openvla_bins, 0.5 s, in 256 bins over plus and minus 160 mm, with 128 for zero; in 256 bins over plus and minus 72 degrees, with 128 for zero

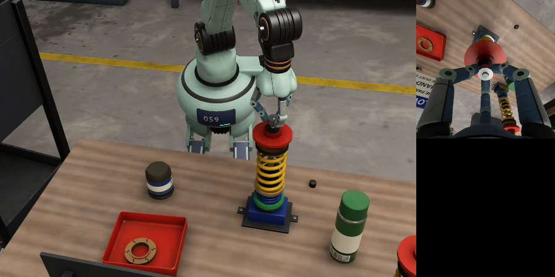R 164 -51 1160, 4 75 66, 97 14 -22, 23, tips 0 -20 146, 17 10 146, -16 9 146. Base. Camera 1097, -4 -76 -65

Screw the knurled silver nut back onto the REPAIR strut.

128 134 133 128 128 128 14 128 128 128 128 128 128 128 128 128 128 128 128
